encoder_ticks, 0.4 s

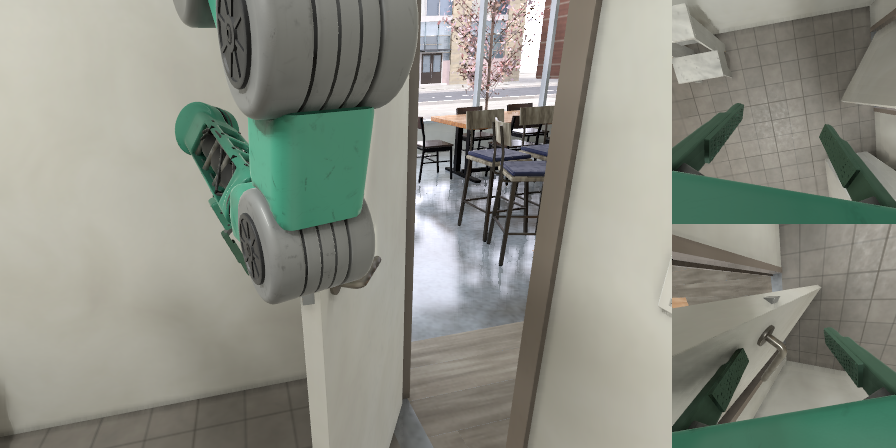R joints -15 -62 63 103 30 -137 49, 267 -252 1050, 2 -36 -93, -20 91 -35, 103. L joints 21 -46 71 93 138 135 -93, 372 344 1128, 24 -6 -97, -41 -91 -5, 104. Torso joints 477. Base. Camera -433 -220 1358, 91 -20 -35, -23 -97 -4
1878,1344,2765,3217,2392,489,2610,103,2289,1530,2852,3111,3616,3586,990,104,477,0,0,2048

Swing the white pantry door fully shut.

2207,1283,2607,3418,2261,734,2223,104,2288,1531,2851,3112,3616,3585,992,104,477,0,0,2048
